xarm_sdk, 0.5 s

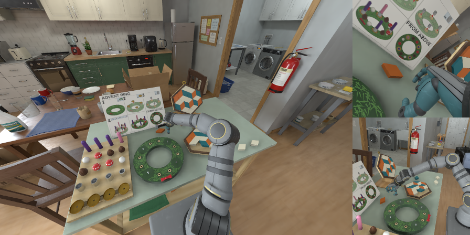R 599 -47 850, 0 1 -100, 96 -28 -1, 27, tips 13 12 91, 13 67 91, 6 36 62. Base. Camera 19 126 1450, 72 -29 -63, -38 -93 0
arm.set_servo_cartesian([598.8, -47.3, 849.8, -179.6, -0.6, 74.0])
arm.set_gripper_position(288)
arm.move_thumb(12.6, 11.8, 91.0)
arm.move_index(13.1, 66.9, 91.3)
arm.move_middle(5.6, 36.5, 62.2)
base.move(0.0, 0.0, 0.0)

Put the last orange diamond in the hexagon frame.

arm.set_servo_cartesian([648.9, -4.4, 828.8, -180.3, -0.2, 58.7])
arm.set_gripper_position(289)
arm.move_thumb(12.6, 11.7, 91.1)
arm.move_index(13.1, 66.9, 91.2)
arm.move_middle(5.6, 36.5, 61.5)
base.move(0.0, 0.1, 0.0)
